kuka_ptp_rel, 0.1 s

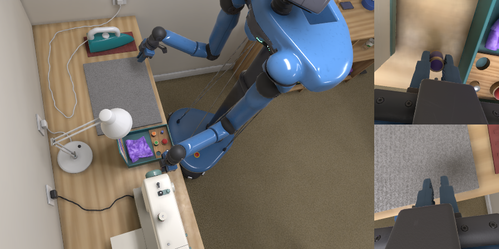R joints 17 -7 120 4 -90 -11, 458 -311 1019, 40 -4 -91, -9 -100 1, 14. L joints 15 3 99 2 -92 -15, 483 317 947, 18 0 -98, 0 -100 -1, 23. Torso joints 831. Base. Camera 730 617 2375, -28 -32 -91, -94 29 19

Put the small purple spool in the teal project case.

L: PTP_REL {A1 -0.46, A2 0.30, A3 2.36, A4 -0.07, A5 -2.65, A6 0.56}
L: GRIP(0.5)
